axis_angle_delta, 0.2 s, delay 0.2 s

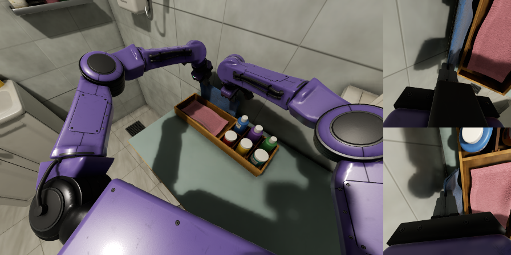R 648 27 956, 41 -17 -89, -82 35 -45, 4. L 714 184 957, 41 -18 -89, -83 35 -45, 4. Base. Head 22 54. Camera 119 27 1390, 54 22 -81, 38 -93 0

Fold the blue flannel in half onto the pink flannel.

right position: -3.7 1.5 -1.4; rotation: 0.31 0.95 0.01 3.9; gripper: 0.2
left position: -3.7 1.5 -1.4; rotation: 0.42 0.91 0.00 4.1; gripper: 0.3
base: 0.0 0.0 0.0
